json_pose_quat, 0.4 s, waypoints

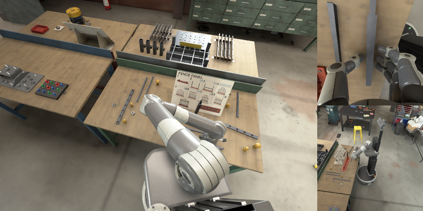R 253 -232 24, 0 0 -100, -93 37 0, 35, tips 0 -30 176, 30 28 178, 0 28 178, -30 28 178. Base. Head -10 58. Camera 8 145 1051, 52 -9 -85, -17 -98 0
{"arm": {"position": [0.253, -0.232, 0.024], "rotation": [0.001, 0.562, -0.827, 0.001], "gripper": 0.035, "thumb": [0.000, -0.030, 0.176], "index": [0.030, 0.028, 0.178], "middle": [0.000, 0.028, 0.178], "ring": [-0.030, 0.028, 0.178]}, "base": [0.000, 0.000, 0.000], "head": [-0.176, 1.014]}

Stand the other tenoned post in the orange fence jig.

{"arm": {"position": [0.253, -0.233, 0.023], "rotation": [0.002, 0.562, -0.827, 0.001], "gripper": 0.022, "thumb": [0.000, -0.021, 0.176], "index": [0.030, 0.020, 0.178], "middle": [0.000, 0.019, 0.178], "ring": [-0.030, 0.019, 0.178]}}
